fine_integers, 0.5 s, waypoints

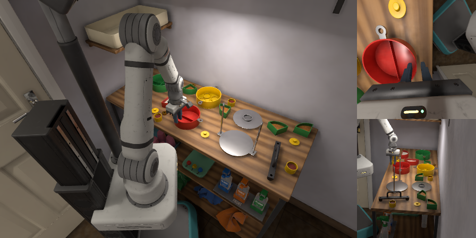R 176 382 68, 0 0 -100, -62 -79 0, 22. Base. Camera 236 -379 810, -5 72 -70, 100 0 -7
17647,38174,6839,-29688,10260,16,2240,0,0,0

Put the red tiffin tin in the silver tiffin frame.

17738,38192,4233,-29762,10057,26,116,4,1,-2
